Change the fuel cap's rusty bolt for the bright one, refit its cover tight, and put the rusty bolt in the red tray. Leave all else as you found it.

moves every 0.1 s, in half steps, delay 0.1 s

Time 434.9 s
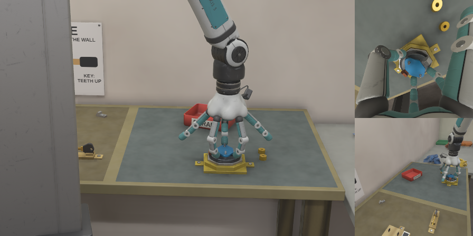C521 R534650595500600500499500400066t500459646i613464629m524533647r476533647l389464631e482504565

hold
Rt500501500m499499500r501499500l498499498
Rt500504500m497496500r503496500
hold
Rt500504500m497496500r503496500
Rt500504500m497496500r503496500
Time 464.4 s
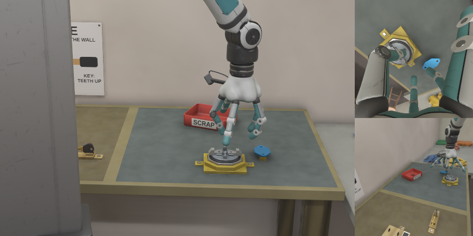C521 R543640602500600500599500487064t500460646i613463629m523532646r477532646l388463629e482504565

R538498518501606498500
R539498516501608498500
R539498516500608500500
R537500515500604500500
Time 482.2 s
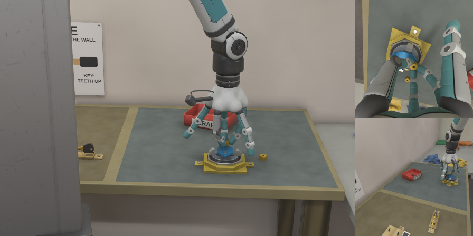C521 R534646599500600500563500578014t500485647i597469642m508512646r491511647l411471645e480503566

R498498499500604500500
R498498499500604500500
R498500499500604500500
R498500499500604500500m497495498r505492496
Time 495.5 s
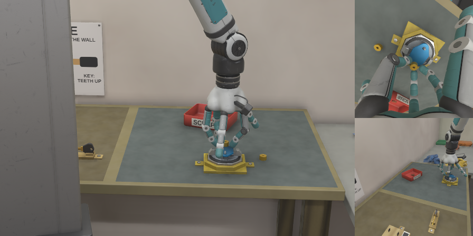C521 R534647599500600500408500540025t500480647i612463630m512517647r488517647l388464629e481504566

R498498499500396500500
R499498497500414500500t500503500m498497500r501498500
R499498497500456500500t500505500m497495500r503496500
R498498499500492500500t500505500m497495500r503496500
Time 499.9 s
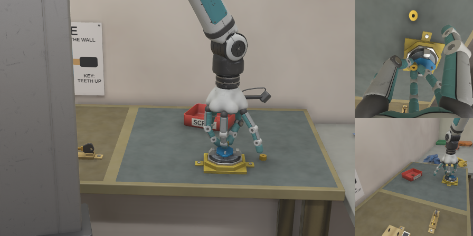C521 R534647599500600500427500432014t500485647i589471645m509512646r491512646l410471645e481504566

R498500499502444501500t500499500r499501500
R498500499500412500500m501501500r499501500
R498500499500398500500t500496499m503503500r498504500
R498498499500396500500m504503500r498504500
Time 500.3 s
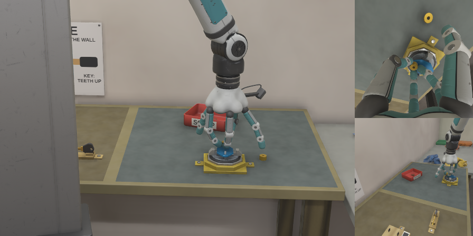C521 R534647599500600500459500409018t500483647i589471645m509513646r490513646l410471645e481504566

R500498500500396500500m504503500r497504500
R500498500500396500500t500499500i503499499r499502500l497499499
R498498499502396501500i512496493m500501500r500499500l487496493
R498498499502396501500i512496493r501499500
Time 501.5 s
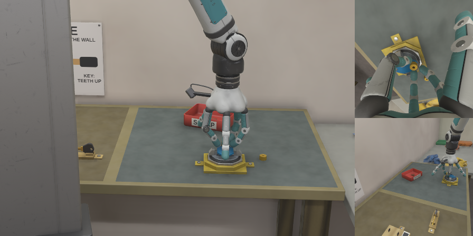C521 R534647599500600500594500533025t500480646i609465632m512517646r489516646l394466635e481504566

R499498497500394500500i502499499
R498498499500396500500l496499497
R498498499500396500500l497499498
R498498499500396500500
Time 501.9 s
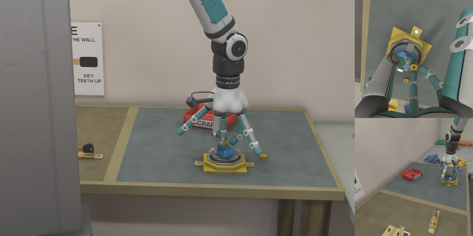C521 R534647599500600500543500590025t500480646i613463629m512517646r488516646l393466635e481504566

R498498499500396500500l496498497
R498498499500396500500l496498496
R498498499501396498500
R498498499501396498500
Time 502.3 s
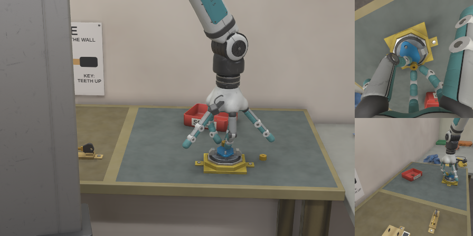C521 R534647599499600500467500594025t500480646i613463629m512517646r488516646l389464631e481504566

R499498497500396500500
R499498497500396500500
R498498499500396500500
R498498499500396500500
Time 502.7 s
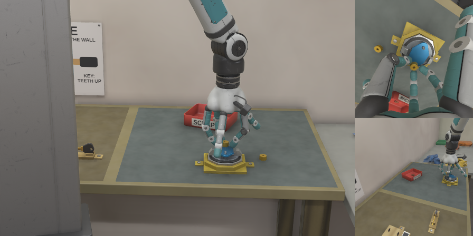C521 R534647599500600500410500544025t500480646i613463629m512517646r488516646l389464631e481504566

R498498499500396500500
R498498499500406500500t500502500m499499500r501499500
R498498499500446500500t500505500m498497500r503497500
R499498497500488500500
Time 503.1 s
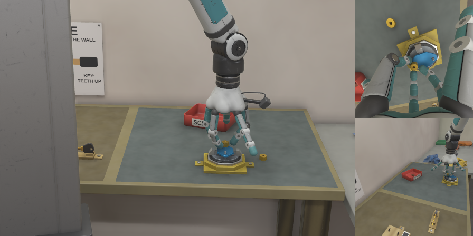C521 R534647599500600500404500471025t500480646i613463629m512517646r488516646l389464631e481504566

R499498497501510498500t500505500m497497500r503497500
R498498499501526498500t500505500m497497500r503496500
R498498499500558500500t500500499m497497500r501498500
R498498499500588500500t500501499m500499500r500499500
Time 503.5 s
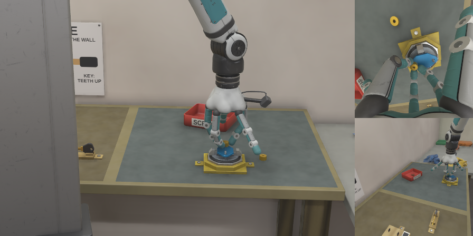C521 R534647599500600500404500473017t500485647i613463629m510514647r491514647l389464631e481504566

R498500499500602500500t500505497m498497498r501497498l499500499
R498500499500604500500t500509496i497501503m497496496r503494496l502501502
R498498499500606500500t500510495i493502506m495495496r504493496l505502505
R498498499500606500500l507502506
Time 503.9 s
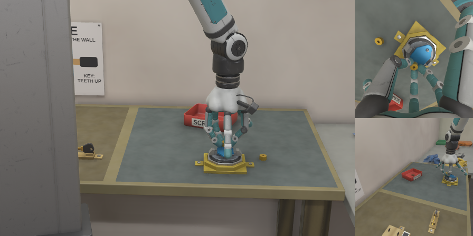C521 R534647599500600500409500542015t500485646i612463630m510512646r491513646l390464631e481504566

R498498499500604500500i493502506l507502506
R498498499500604500500i494502505l506502505
R498498499500604500500i494502505r503493496
R498498499500604500500
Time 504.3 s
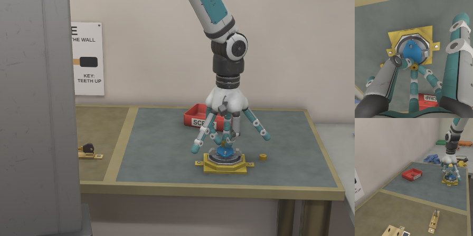C521 R534647599500600500465500594014t500486646i605466636m509512646r492513646l397466638e481504566

R498498499500604500500l502501501
R498498499500604500500
R498498499500604500500
R498498499500604500500
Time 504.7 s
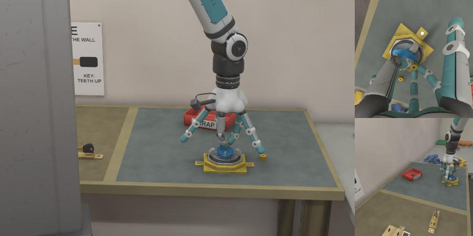C521 R534647599500600500541500591014t500486646i600467640m509512646r492513646l402468641e481504566

R498498499500604500500
R500498500500606500500
R500498500500606500500
R498498499501604498500
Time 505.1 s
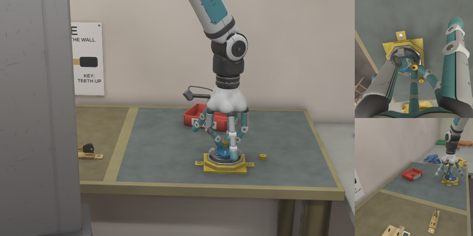C521 R534647599499600500594501535014t500486646i600467640m509512646r492513646l405469643e481504566

R498498499501604498500
R498498499500604500500
R499498497500604500500
R499498497500604500500
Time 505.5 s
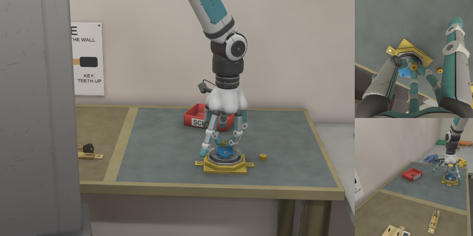C521 R534647599500600500591500459014t500486646i600467640m509513646r491513646l405469643e481504566

R498498499500604500500
R498498499500604500500
R498498499500604500500
R498498499500604500500
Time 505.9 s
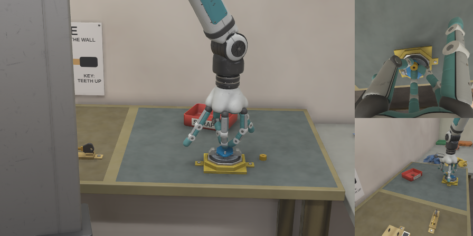C521 R534647599500600500537500407014t500486646i600467640m509512646r492513646l405469643e481504566

R498498499500606500500
R498498499500606500500
R499498497500604500500
R498498499500590500500t500508496r502492496
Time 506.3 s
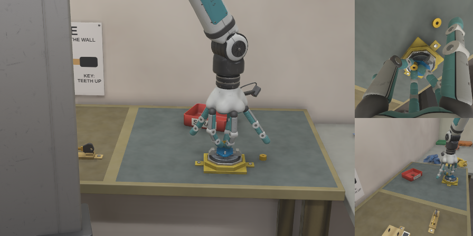C521 R534647599500600500460500408014t500486646i600467640m509513646r492513646l405469643e481504566

R498498499500552500500
hold
hold
Rm496496497r502494497l496498497
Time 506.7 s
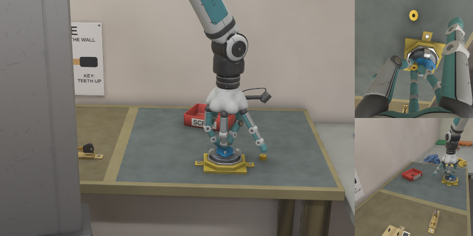C521 R534647599500600500426500433014t500486646i600467640m509512646r491512646l405469643e481504566

R498498499500494500500t500503499m498498499r501497499l498499499
R498498499500488500500t500499500m501500500r500501500l499500500
R498498499500476500500m501500500
R498500499501446498500m501501500r499501500
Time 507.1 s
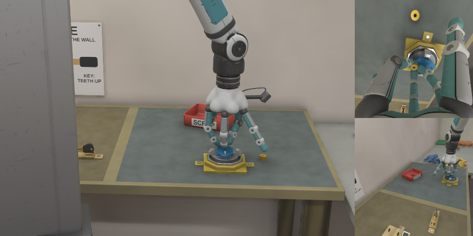C521 R534647599499600500429500430015t500485647i600467640m509513646r491513646l404469643e481504566

R498500499501414498500t500499500
R498500499500398500500t500497500i502499498m502502500r499502500l496499497
R499500497500396500500t500496500m503503500r498504500
R499498497500396500500
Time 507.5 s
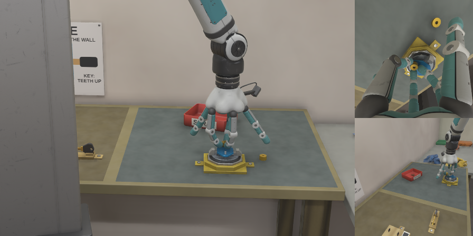C521 R534647599500600500477500403018t500483647i600467640m510514646r489513646l406470644e481504566

R499498497500396500500m503503500r498504500
R498498499500396500500i501500500m501501500r499502500
R498498499500396500500i500500501r501500500l495498497
R498498499500396500500i501500499m499499500l493497496
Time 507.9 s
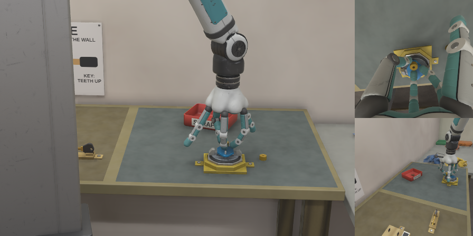C521 R534647599500600500552500415026t500480647i602466638m513517646r488517646l406470644e481504566

R498498499500396500500i503499497
R498498499502396501500i505499496r500499500l493498495
R498498499502396501500i504499497l493498495
R499498497500396500500i504499497
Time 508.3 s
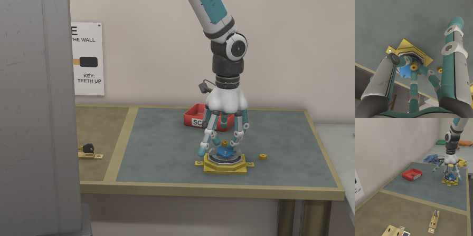C521 R534647599500600500597500476024t500480647i601467639m512517646r489516646l401468641e481504566

R499498497500394500500i504499497
R498498499500394500500l495498496
R500500500500396500500i504499496l496498496
R500500500500396500500i504499496
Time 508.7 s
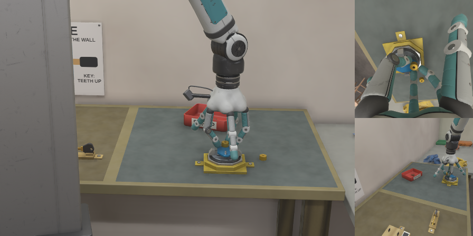C521 R534647599500600500586500552024t500479647i605466636m512516646r488516646l395466636e481504566

R498500499501396498500
R498500499501396498500
R498500499500396500500i504499497l496499497
R498500499500396500500
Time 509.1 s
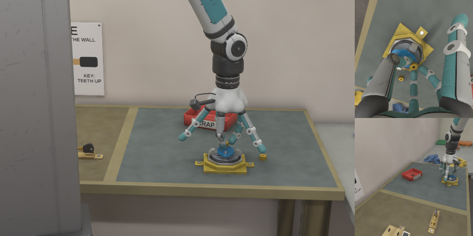C521 R534647599500600500525500597024t500480646i605466636m512516646r488516646l396466637e481504566

R499500497500396500500
R499500497500396500500i503499497
R498498499500396500500
R498498499500396500500t500498501
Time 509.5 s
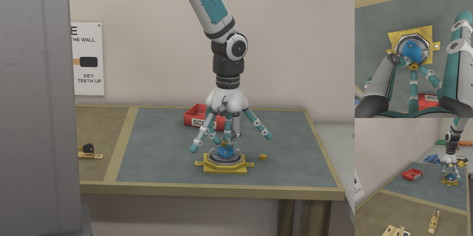C521 R534647599500600500450500586024t500481646i608465634m512516646r488516646l392465634e481504566

R496498499500396500500
R498500499502396501500
R498500499502396501500
R499500497500396500500t500499500
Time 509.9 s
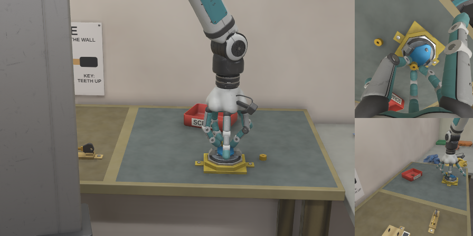C521 R534647599500600500403500526024t500480647i606466635m512516646r488516646l392465634e481504566

R498498499501404498500t500503500i507498494m500500501r501500501l495499495
R498498499501442498500t500506500m499497501r502497501
hold
R498498499500498500500t500506500m498496501r503496500
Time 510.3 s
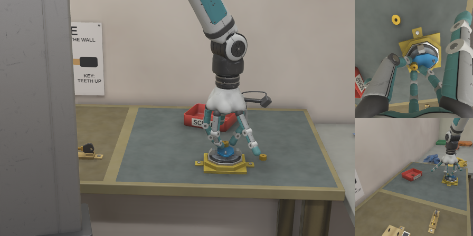C521 R534647599500600500407500463022t500481647i609465633m511516646r489516647l391465633e481504566

Rt500502499m497496500r504495499
R498500499t500501499m497496500r504495499l496498496
Rt500506497m498497498r502497498
Rt500512494i498500502m496494496r505493495l499499499
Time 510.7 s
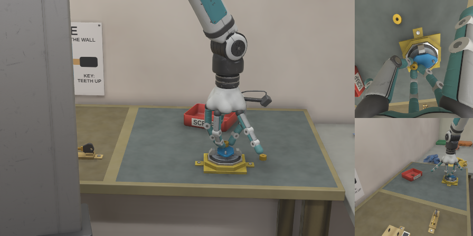C521 R534647599500600500407500462015t500484647i613464630m509512647r491512648l390464632e481504566

Rt500518491i494501505m493491493r508490492l503501502
Rt500517490i492502506m492489492r508489491l506502505
R498500499500506500500i494502505l507502505
R498500499500530500500t500515491i494502505r508488492l504501503
R498500499500558500500i494502504l502501501
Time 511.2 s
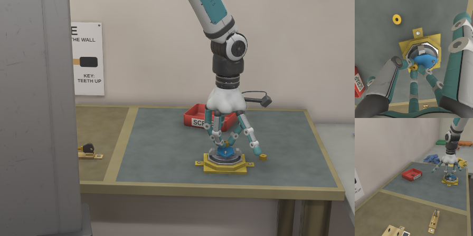C521 R534647599500600500407500464013t500486647i605466635m509512646r491512646l397467638e481504566

R499500497500582500500i494502504
R499500497500596500500i495502504l499500499
R498500499500604500500i493502504m492490493
R497500497500606500500r505488493
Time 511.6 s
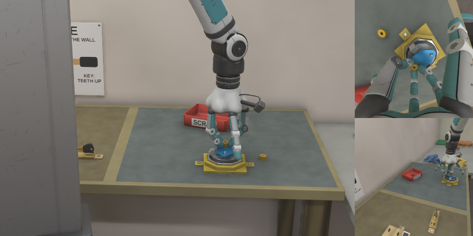C521 R534647599500600500402500519014t500486647i600467640m510512646r493513646l404469642e481504566

R495502492500606500500t500517490i498501501r504489493
R490502488499606502500i498501501m484491492r504493495
R486504486499608504500i497501501m482491492r503495497
R484506486499608504500t500513492i497501501r501498499
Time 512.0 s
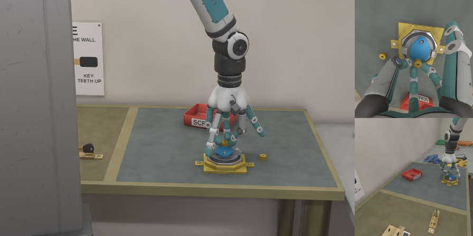C521 R536647601501600501443500582008t500489646i595469643m516513648r498503640l405469643e481504566

R483508488499606504500i497501501m493491494
R481508489499606504500t500507496i497501501
R480510491499606504500
R484510492499596504500t500504497
